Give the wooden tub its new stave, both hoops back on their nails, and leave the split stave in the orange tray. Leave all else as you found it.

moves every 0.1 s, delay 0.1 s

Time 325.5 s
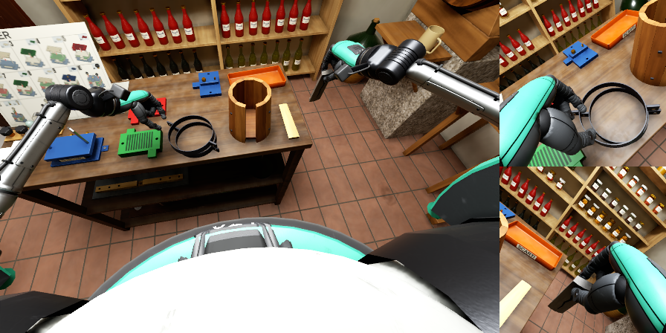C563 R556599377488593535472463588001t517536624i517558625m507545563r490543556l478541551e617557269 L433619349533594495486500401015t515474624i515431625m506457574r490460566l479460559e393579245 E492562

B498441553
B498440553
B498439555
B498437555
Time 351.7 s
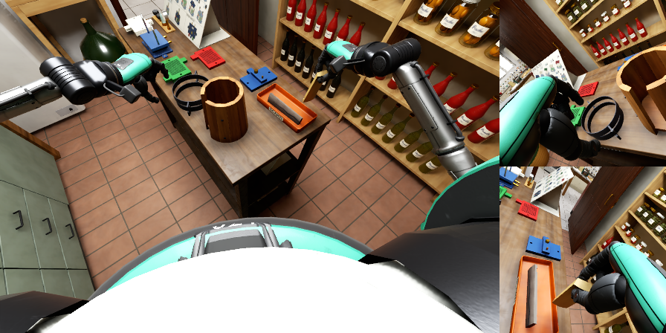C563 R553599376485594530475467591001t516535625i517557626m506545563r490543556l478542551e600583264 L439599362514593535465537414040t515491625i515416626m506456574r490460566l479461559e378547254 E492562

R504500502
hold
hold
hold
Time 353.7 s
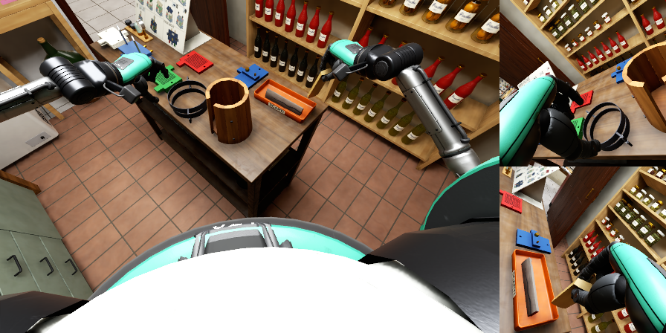C563 R555599377488593535471463588001t516535625i517557626m506545563r490543556l478542551e601582263 L439599362514593535465538414040t515491625i515416626m506456574r490460566l479461559e378547254 E492562

B506556452
B507558450
B507560447
B507562445
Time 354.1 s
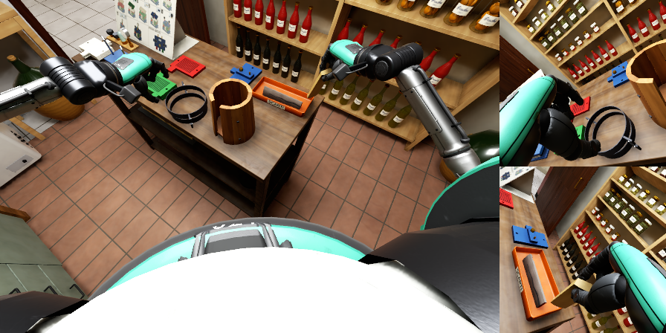C563 R555599377488593536471462588001t516535625i517557626m506545563r490543556l478542551e601582263 L439599362514593535465538414040t515491625i515416626m506456574r490460566l479461559e378547254 E492562

B508564444
R500500500 B509565443
B508566442
B508568441
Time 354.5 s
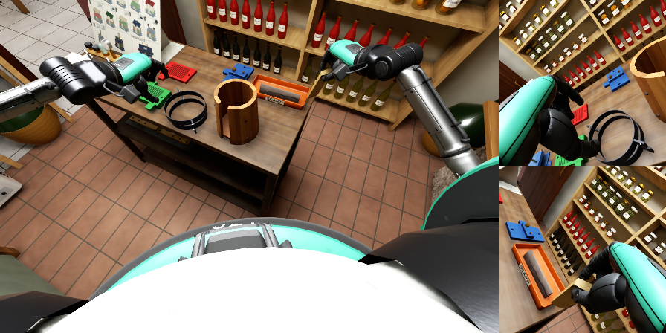C563 R555599378488593536471462588001t516535625i517557626m506545563r490543556l478542551e601582264 L439599362514593535465538414040t515491625i515416626m506456574r490460566l479461559e378547254 E492562

B509569440
B509570439
B509570438
L500501501 B509570438
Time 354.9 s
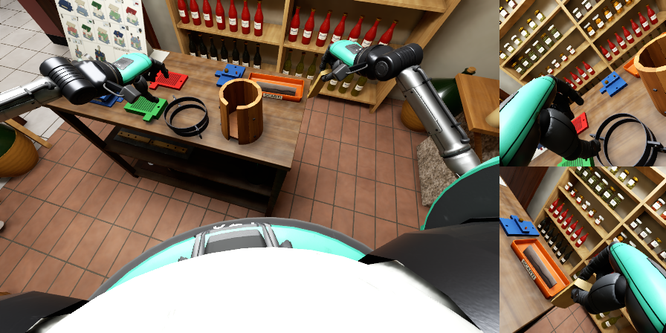C563 R555599377488593536471462588001t516535625i517557626m506545563r490543556l478542551e601582264 L439599362514593535465538414040t515491625i515416626m506456574r490460566l479461559e378547255 E492562

B509570439
B509570439
B509569439
B509568440
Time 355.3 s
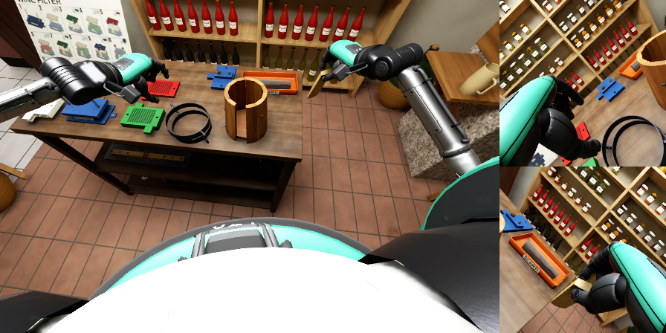C563 R555599377488593536471463588001t516535625i517557626m506545563r490543556l478542551e601582263 L439599362514593535465538414040t515491625i515416626m506456574r490460566l479461559e378547254 E492562

B508567441
B508566442
B508565443
B508563445
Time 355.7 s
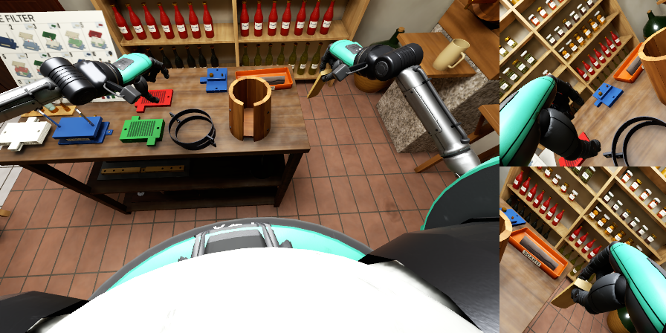C563 R555599377488593536471463588001t516535625i517557626m506545563r490543556l478542551e602582263 L439599362514593535465538414040t515491625i515416626m506456574r490460566l479461559e379547254 E492562

B507561447
B507559449
B507557451
B506554453
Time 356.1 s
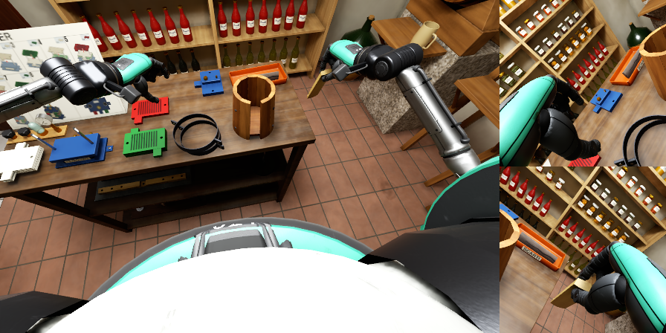C563 R555599377488593536471463588001t516535625i517557626m506545563r490543556l478542551e602582263 L439599362514593535465538414040t515491625i515416626m506456574r490460566l479461559e379547254 E492562

B505551455
B505548457
B506545460
B505542464
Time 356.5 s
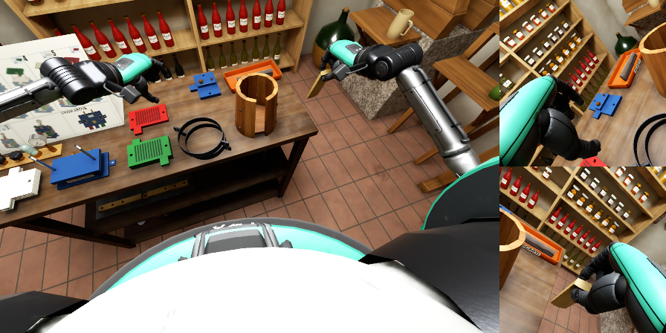C563 R555599377488593536471463588001t516535625i517557626m506545563r490543556l478542551e602582263 L439599362514593535465538414040t515491625i515416626m506456574r490460566l479461559e379547254 E492562

B504539467
B503535469
B503531472
B503527476
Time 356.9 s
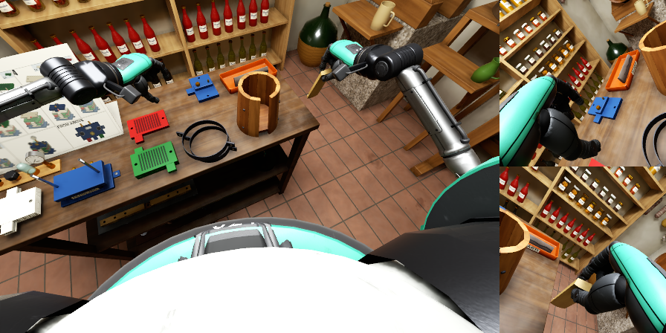C563 R556599377488593535471463588001t516535625i517557626m506545563r490543556l478542551e602582263 L439599362514593535465538414040t515491625i515416626m506456574r490460566l479461559e379547254 E492562

B502524480
B502520483
B501516486
B501511490
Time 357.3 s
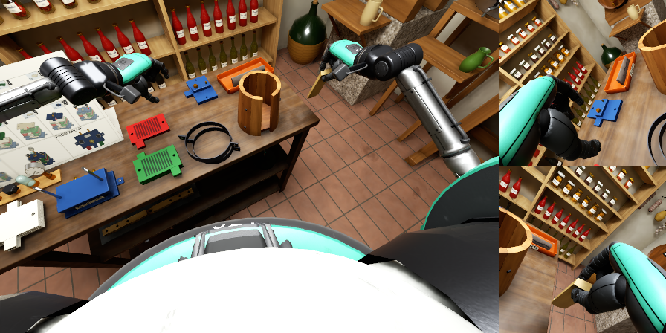C563 R555599377488593535471463588001t516535625i517557626m506545563r490543556l478542551e602582263 L439599362514593535465538414040t515491625i515416626m506456574r490460566l479461559e379547254 E492562

B500507493
hold
hold
hold
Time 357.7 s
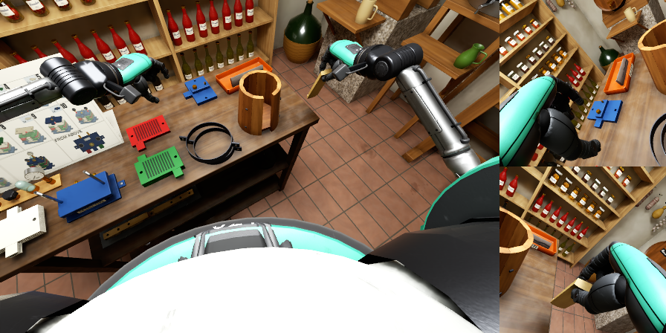C563 R555599377488593536471463588001t516535625i517557626m506545563r490543556l478542551e602582263 L439599362514593535465538414040t515491625i515416626m506456574r490460566l479461559e379547254 E492562

hold
hold
R496499495498500500500
R493499489496499500500
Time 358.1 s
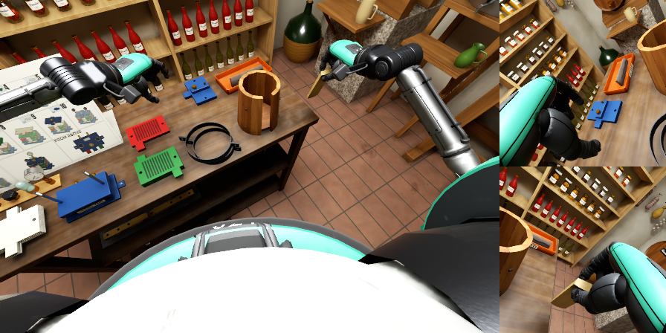C563 R555599377488593535471463588001t516535625i517557626m506545563r490543556l478542551e601582263 L439599362514593535465538414040t515491625i515416626m506456574r490460566l479461559e378547254 E492562

R488499478492498501500
R483499470488498501500
R477500465485498501500
R473501467484498501500
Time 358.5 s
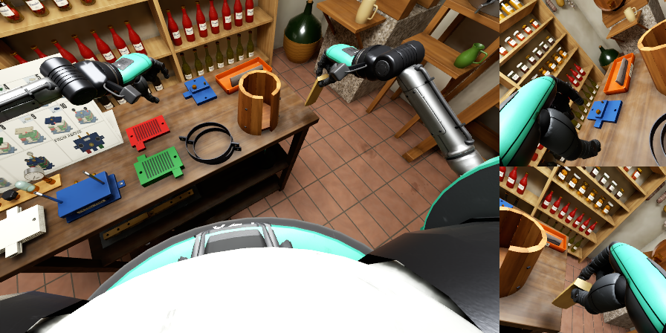C563 R551599369487596526470471591001t516535625i517557626m506545563r490543556l478542551e602582262 L439599362514593535465538414040t515491625i515416626m506456574r490460566l479461559e378547254 E492562

R469504474483497501500
R464507483483497502500
R460510495483497502500
R457512504483497502500
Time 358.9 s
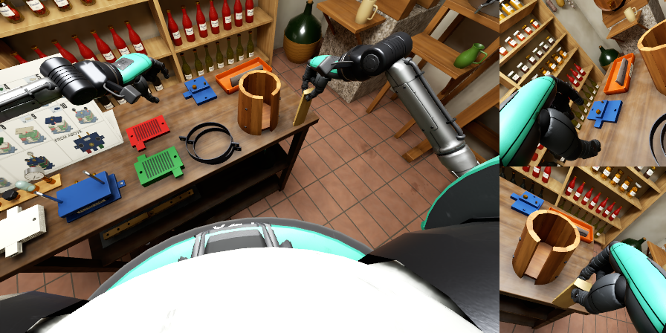C563 R539601358485599504467491594001t516535625i517557626m506545563r490543556l478542551e600582267 L439599362514593535465538414040t515491625i515416626m506456574r490460566l479461559e378547254 E492562

R458513510484497501500
R461512510486498501500
R470509508490499501500
R481505504494499501500
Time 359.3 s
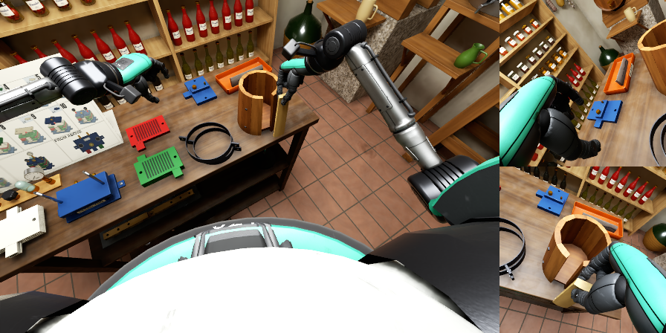C563 R522607360483597481464512592001t516535625i517557626m506545563r490543556l478542551e586584281 L439599362514593535465538414040t515491625i515416626m506456574r490460566l479461559e378547254 E492562

R492502502
hold
hold
hold
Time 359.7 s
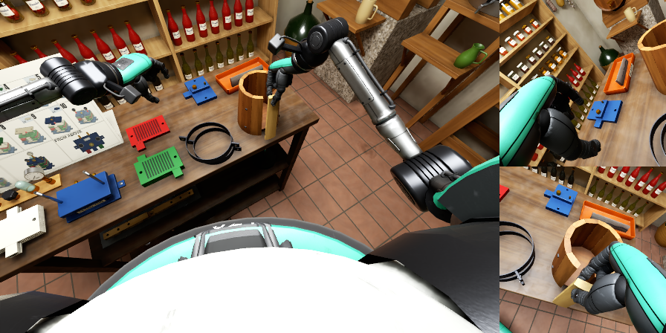C563 R516608361482595475462517591001t516535625i517557626m506545563r490543556l478542551e581584284 L439599362514593535465538414040t515491625i515416626m506456574r490460566l479461559e378547254 E492562

hold
R499500502500500499500
R498502505499501499500
R496504510499502498500
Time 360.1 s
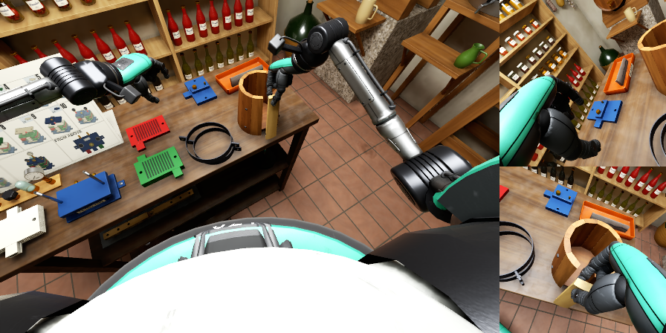C563 R517608361482595475463517591001t516535625i517557626m506545563r490543556l478542551e581584284 L439599362514593535465538414040t515491625i515416626m506456574r490460566l479461559e378547254 E492562

R495506514498502497500
R494507514499501497500
R495508512499501498500
R497509508
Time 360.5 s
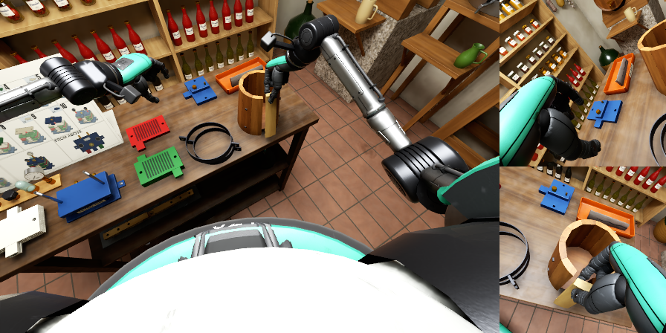C563 R515610366485595473465520591001t516535625i517557626m506545563r490543556l478542551e577582289 L439599362514593535465538414040t515491625i515416626m506456574r490460566l479461559e378547254 E492562

R498509506
R499507503503500501500
R500503501505500502500
R500501500507500503500
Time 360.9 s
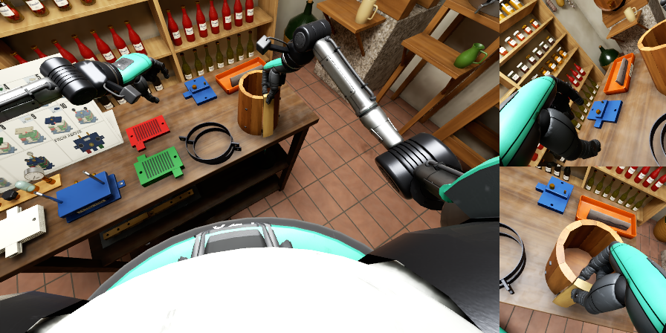C563 R513614369485595474466520592001t516535625i517557626m506545563r490543556l478542551e574582289 L439599362514593535465538414040t515491625i515416626m506456574r490460566l479461559e378547254 E492562

R500500500507500503500
R500500499508500503500
R501499499508500503500
R500500499507500503500
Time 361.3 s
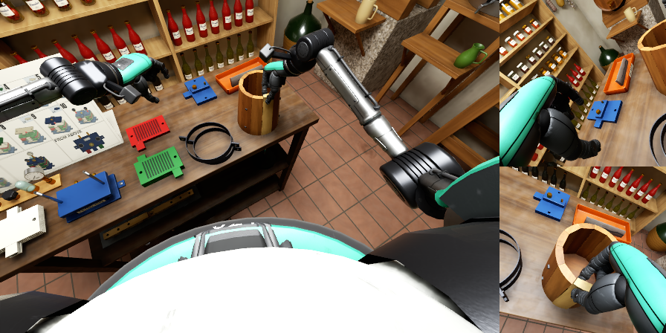C563 R513614369482597483465509593001t516535625i517557626m506545563r490543556l478542551e577585286 L439599362514593535465538414040t515491625i515416626m506456574r490460566l479461559e378547254 E492562

R500500499505500503500
R500502500503500502500
R500503500
R500504501
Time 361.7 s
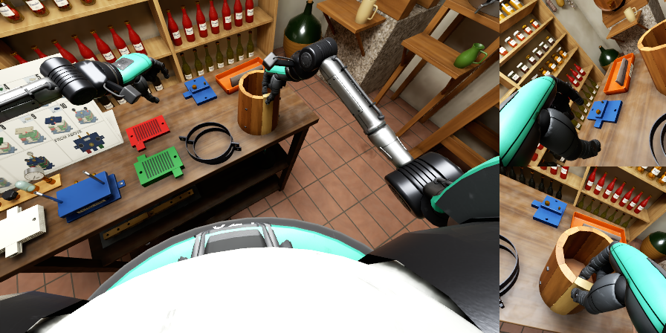C563 R513615369478597491465501594001t516536624i517558626m506545563r490543556l478542551e579586282 L439599362514593535465538414040t515491625i515416626m506456574r490460566l479461559e378547254 E492562

R500504500
R500504500
R500505500
R500506501
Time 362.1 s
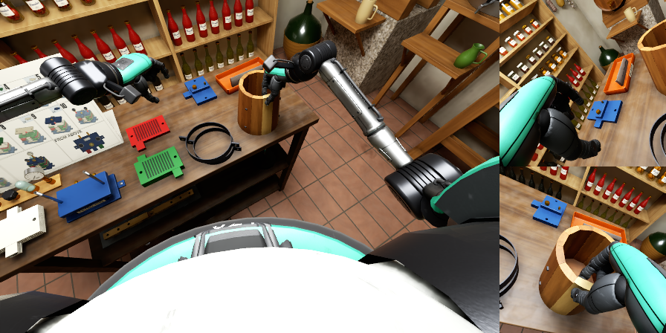C563 R513616369478597491465501594001t517536624i517558626m506545563r490543556l478542551e579587282 L439599362514593535465538414040t515491625i515416626m506456574r490460566l479461559e378547254 E492562

R500505501500500499500
R500505501
hold
hold
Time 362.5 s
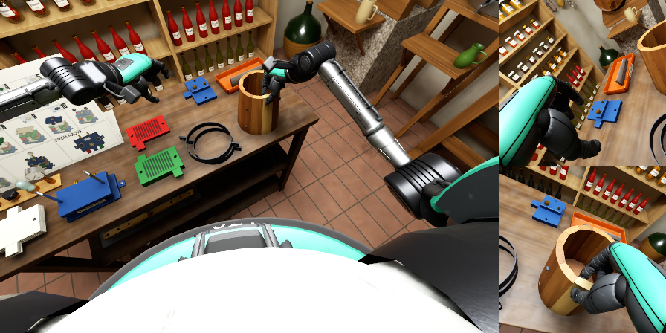C563 R513616370478597492465500594001t517535624i517557625m506545563r490543556l478542551e579587282 L439599362514593535465538414040t515491625i515416626m506456574r490460566l479461559e378547254 E492562

hold
Rt500508498i500493498 Lt500495500i500505500
Rt499500500i500499500 Lt500490500i500510500
Rt500499500i500501500 Lt500489500i500511500
Rt500499500i500501500 Lt500490500i500512500
Rt500499500i500502500 Lt500492500i500506500
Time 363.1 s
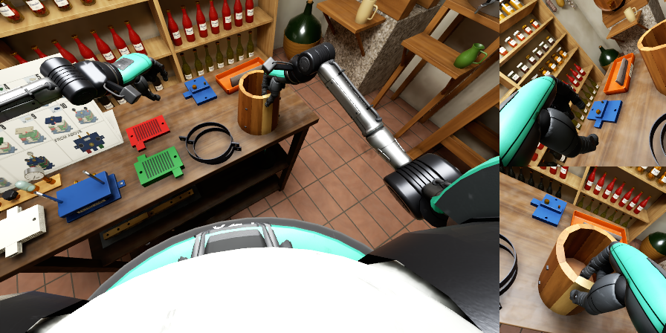C563 R513617370479597491465501594004t517533625i517558626m506545563r490543556l478542551e579587282 L439599362514593535465538414025t515481625i515426626m506456574r490460566l479461559e378547254 E492562

Rt500498500i500503500 Lt500497500i500505500
Rt499492499i499509500m500499504r500498504l500498503
Rt499488499i499512500r500499503l500499503 Lt501495498i501508498m500500499
Rt499492500m500499508r500498507l501498506 Lt500498500i500501500m500501500
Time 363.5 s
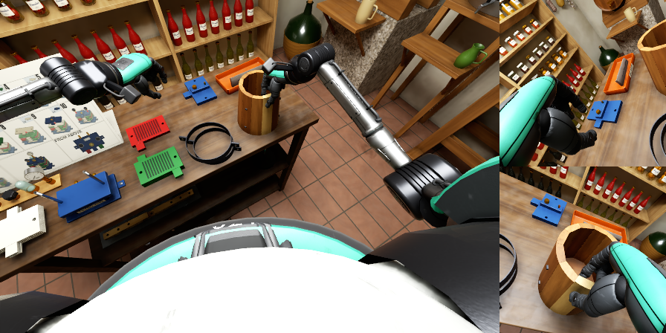C563 R513617370479597491465501594011t516528625i516564626m506544565r490542558l478541552e579587282 L439599362514593535465538414018t515477625i515432626m506456574r490460566l479461559e378547254 E492562

Rt499496500m500500505r500500504l500500504
Rm500500506r500500504 Lm500500501
Rm500500502r500500502l500500502
R500497500m500500502r500500502
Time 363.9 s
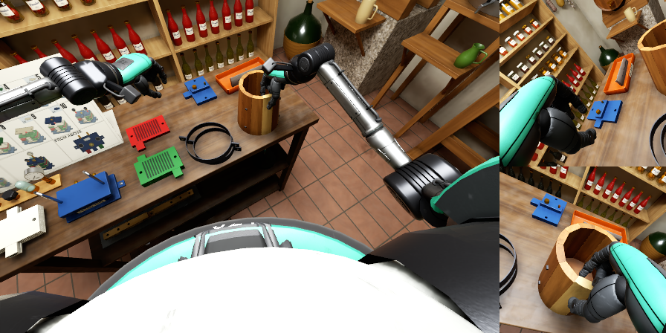C563 R513617370479597491465501594021t515522624i516572626m506544572r490541563l478541557e579587282 L439599362514593535465538414015t515475625i515432626m506457575r490460566l479461559e378547254 E492562

R500492500i499500500m500500502 L499502499499500499500
R501483501r500500502l501500501 L499505499497499498500
R503474501r500499501 L497509498495498498500
R501467495500502501500r500499501l500499501 L497512497494497497500
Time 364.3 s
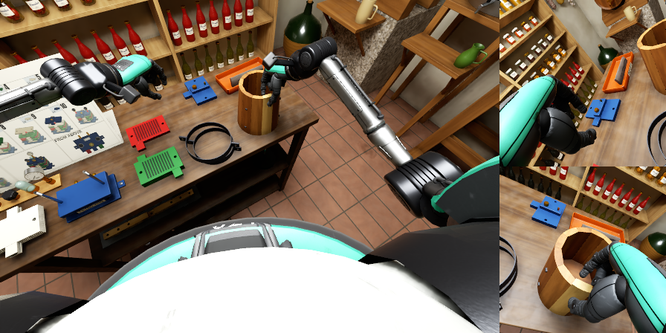C563 R514613370479597491465501594021t515522624i515572626m506544574r490541565l479540558e579586282 L439601361515593533466536413015t515475625i515432626m506457575r490460566l479461559e378547254 E492562

R498465483500505501500r500499501l500499501 L495516495492496496500
R492467470500507501500 L495519494491496495500
R486472459499509502500 L494520494491496495500
R479480454499511503500 L494520495490496495500
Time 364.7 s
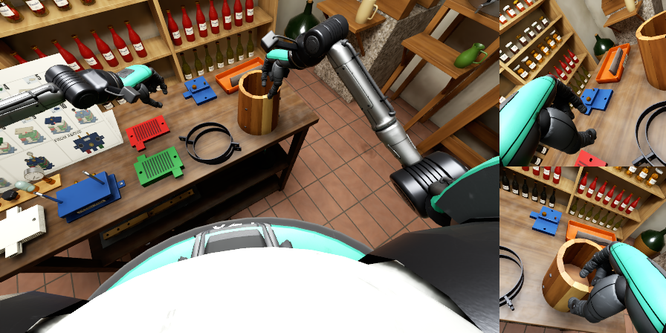C563 R512600362477597493472500596021t515522624i515572626m506544574r490540566l478539559e581585282 L437608359519595523473528408015t515475625i515432626m506457575r490460566l479461559e379547255 E492562

R473489453499512503500 L494520495490496495500
R471501459499512502500 L494520495490496495500
R474515469499511502500 L494521494490496494500
R480531482499511503500 L494520495490496494500
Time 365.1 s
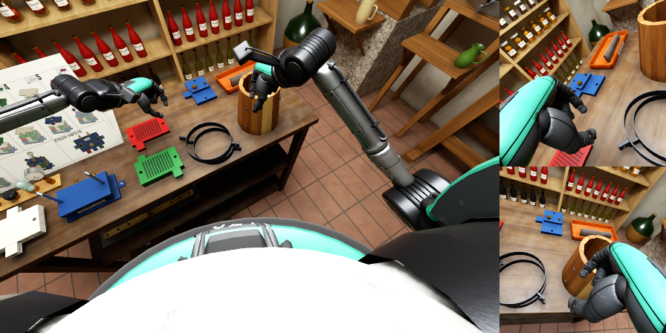C563 R502597345472596497489499599021t515522624i515572626m506544574r490540566l478539559e579591276 L435616356525596511480516403015t515475625i515432626m506457575r490460566l479461559e380549256 E492562

R487545495500511503500 L494520495490496495500
R492553504500511502500 L495519496491496496500
R495554507500511502500 L497516496493497497500
R496546506500510502500 L497511497495498497500
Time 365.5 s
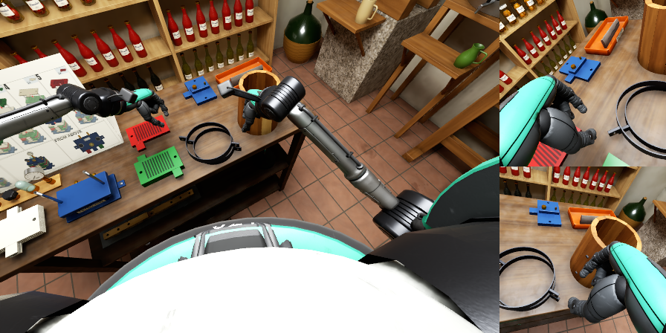C563 R496615344468595501504500600021t515522624i515572626m506544574r490540566l478539559e575596268 L433624354532595499486504401015t515475625i515432626m506457575r490460566l479461559e381550258 E492562

R497533504500507502500 L497507498497498498500
R498518502501504501500 L498504499498499499500
R499508501
hold
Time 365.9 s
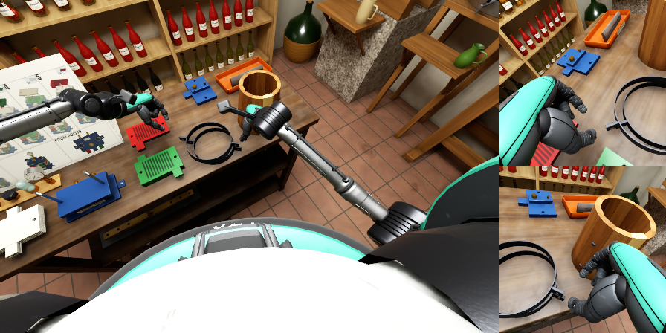C563 R495627345467594504513500599021t515522624i515572626m506544574r490540566l478539559e572599263 L432627353534594496487500401015t515475625i515432626m506457575r490460566l479461559e382552258 E492562

hold
hold
R498505500t500501500i501497500 L504506499
R495514501t500506499i501492499m500500499r500500499l500500499e498500501 L508514498
R489527502499501501500t500502500i500497500m500500501r499500500l501500500e492502500 L514528497500501500500e508509509
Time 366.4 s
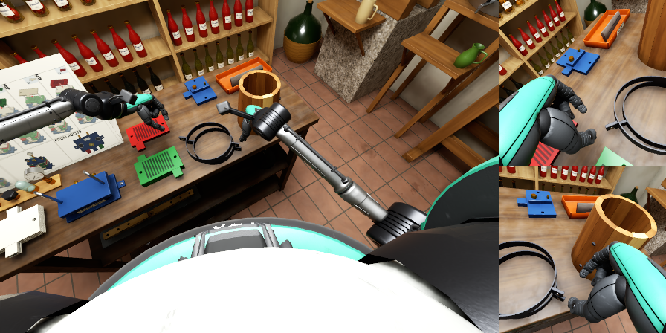C563 R495627346467594505513500599021t515522624i515572626m506544574r490540566l478539559e571599262 L433627353534594496487500401015t515475625i515432626m506457575r490460566l479461559e382552258 E492562

R486534503t500503500i500496499m499500500r500500499e487503499 L517537497500502500500
R486535502500501501500t499500500i499502500m500500501r500500501l500500501e486504497 L516536498
R490528501e489503498 L512529498
R493519500500501500500e493502499 L507519499
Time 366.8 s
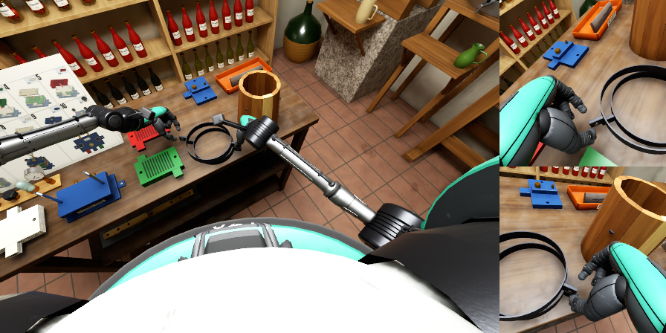C563 R490640346466594504514501599015t515525624i516567625m506544574r490540566l479539559e567600262 L439640352534594495485500401015t515475625i515432626m506457575r490460566l479461559e386557262 E492562

R496511500 L504512499
R498505500r500500499 L502505499
hold
hold
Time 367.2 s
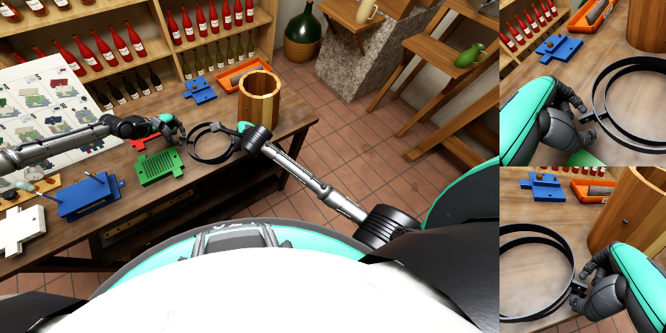C563 R488645347466594504514501599016t515525624i515568625m506544574r490540567l478539560e565600262 L441646351534594495485500401015t515475625i515432626m506457575r490460566l479461559e388560264 E492562

hold
Rt500504500i500495500 Lt500494500i500506500
hold
Ri500495500 Lt500494500i500507500
Rt500503500i500495500 Lt500495500i501507500
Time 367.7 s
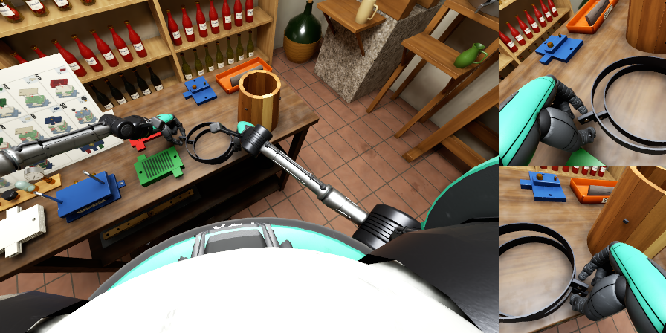C563 R488645347466594504515501599012t515528624i515565625m506544574r490540566l478539560e565600262 L441646352534594495486500401009t515471625i515436626m506457575r490460566l479461559e388560264 E492562

Rt500503500i500495500 Lt500495500i501507500
Ri500495500 Lt500495500i500502500
Rt500503500i501495500 Lt500495499
Rt500503501i501494500 Lt500495499i500498499
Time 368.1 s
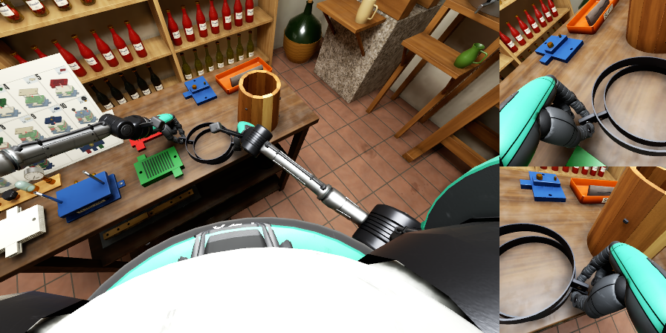C563 R488645347466594504515501599006t515531624i516560626m506544574r490540566l478539560e565600262 L441646352534594495486500401000t515465625i516443626m506456575r490460566l479461559e388560264 E492562

Rt500503501i500497500 Lt500495500
Rt500504500i500500499
Rt500506500 Lt500499500
Rt500506500i500502500 Lt501495497i501507498m500500498r500500499
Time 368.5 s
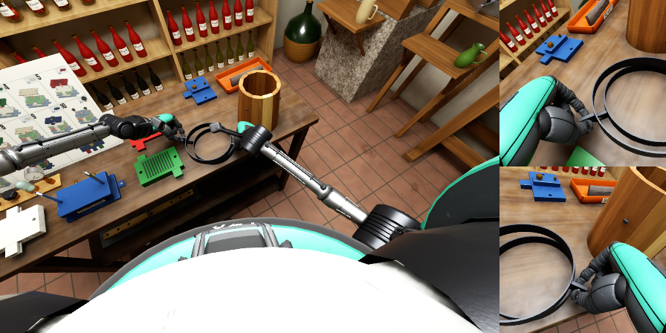C563 R488645347466594504515501599000t515535625i516556626m506544574r490540566l478539560e565600262 L441646352534594495486500401000t515460625i516441625m506456575r490460566l479461559e388560264 E492562

Rt500503500 Lt501488495i502514496m500500497r500500497l500500497
Rt501506497i501494498m500500499l501500499 Lt502484493i503518493m500500497l501500497
Rt501512495i502487495m500500497r500500497l501500497 Lm500500497r500500497
Rt502517493i503482493 Lt502483493m500500497r500500497l501499498
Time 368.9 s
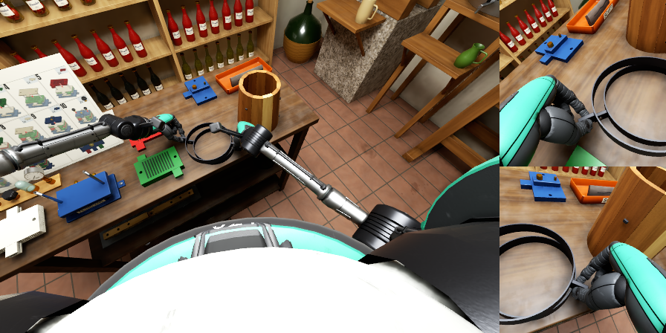C563 R488645347466594504515501599000t515539625i516558625m506544574r490540566l478539560e565600262 L441646352534594495486500401000t515459624i516444625m506456572r490460563l479461557e388560264 E492562

R500499500m500500497r500500497 Li502515494m500500497l500500498
Rm500500497r500500497l501500497 Lm500500497r500500497l500500498
Rt502517493m500500497 Lm500500497r500500497l500500498
Rm500500497r500500497
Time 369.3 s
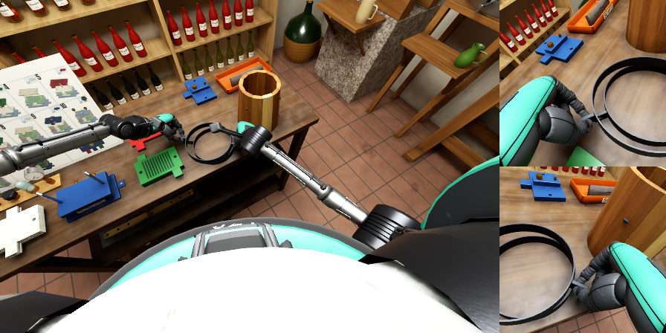C563 R488645347466594504515501599000t515539624i516555625m507544571r490540562l479539557e565600262 L441646352534594495486500401000t515459624i516444625m506456569r491460560l479460555e388560263 E492562

Rm500500497r500500497l500500498 Lm500500497r499499497l500499498
R500498500 L500499500
R500495500m500500497r500501498l500501498 L500495500
R500489500 L500489500m500499497r500499499l500499499
